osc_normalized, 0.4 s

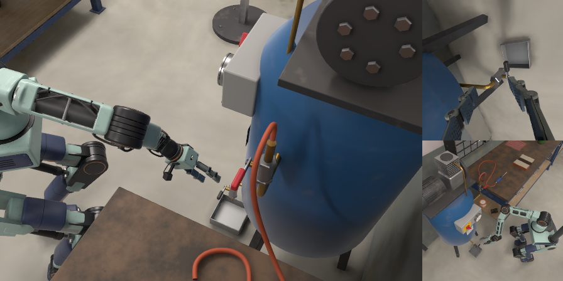R 582 -8 376, 59 -14 -80, -65 50 -57, 66. Camera 415 -769 1628, 14 59 -80, 98 -20 2

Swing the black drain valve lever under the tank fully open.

[0.000, 0.000, -0.195, 0.000, 0.000, 0.000, 0.05]
